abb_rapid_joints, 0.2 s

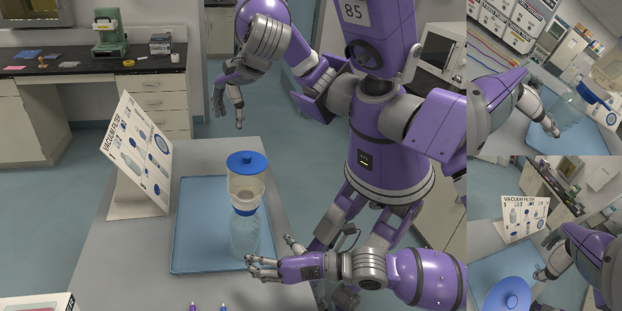R joints 167 15 -120 88 -61 115 -38, 455 -125 380, -1 0 -100, 0 -100 -1, 59, tips 14 10 125, 24 84 126, 7 84 125, -10 40 66. L joints 46 56 -44 119 65 -16 65, 465 57 108, 0 -94 -34, -100 0 0, 96, tips 15 12 123, 21 -106 124, 4 -106 125, -13 -107 121. Torso joints 437. Base. Camera 819 422 712, -47 -69 -56, -82 57 0
T_ROB_R: MoveAbsJ [166.7,15.4,-119.5,87.8,-61.4,114.9,-37.7], vmax, fine, tool0;
T_ROB_R: g_MoveTo 59.5;
T_ROB_R: Set_thumb [14.4,9.8,124.7];
T_ROB_R: Set_index [23.9,84.4,125.5];
T_ROB_R: Set_middle [6.6,84.1,125.3];
T_ROB_R: Set_ring [-9.8,40.4,65.9];
T_ROB_L: MoveAbsJ [45.6,56.5,-44.0,118.9,65.4,-15.8,65.2], vmax, fine, tool0;
T_ROB_L: g_MoveTo 96.0;
T_ROB_L: Set_thumb [15.5,12.1,123.1];
T_ROB_L: Set_index [21.5,-105.9,124.1];
T_ROB_L: Set_middle [3.8,-105.9,125.2];
T_ROB_L: Set_ring [-12.9,-107.0,121.1];
Set_torso [436.6];
Set_base [0.0,0.0,0.0];

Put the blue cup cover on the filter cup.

T_ROB_R: MoveAbsJ [167.7,18.4,-119.9,89.9,-62.6,115.5,-38.8], vmax, fine, tool0;
T_ROB_R: g_MoveTo 59.8;
T_ROB_R: Set_thumb [14.5,9.5,124.6];
T_ROB_R: Set_index [23.9,84.6,125.5];
T_ROB_R: Set_middle [6.6,83.6,125.3];
T_ROB_R: Set_ring [-9.8,40.4,66.0];
T_ROB_L: Set_thumb [14.7,11.7,122.8];
T_ROB_L: Set_index [21.4,-106.0,124.5];
T_ROB_L: Set_middle [3.8,-105.8,125.1];
T_ROB_L: Set_ring [-12.8,-106.1,121.1];
Set_base [-0.1,0.2,0.0];
